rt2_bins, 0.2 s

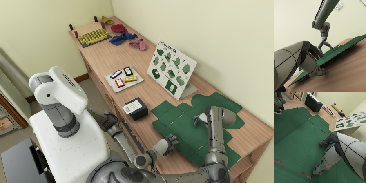R 681 -61 17, 2 1 -100, 4 100 1, 92, tips 10 -5 134, 24 103 137, 7 104 134, -11 108 131. L 464 -44 38, 71 0 -70, -70 1 -71, 42, tips 14 -22 134, 25 -80 135, 6 -80 135, -11 -81 131. Base. Camera 47 -455 1016, 37 64 -68, 79 -60 -13

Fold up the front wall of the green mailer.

0 128 128 128 128 128 128 67 128 126 128 128 128 128 128 129 128 128 128 128 128 128 128 128 128 128 151 128 128 128 128 128 128 128 128 128 128 128 128 128 128 128
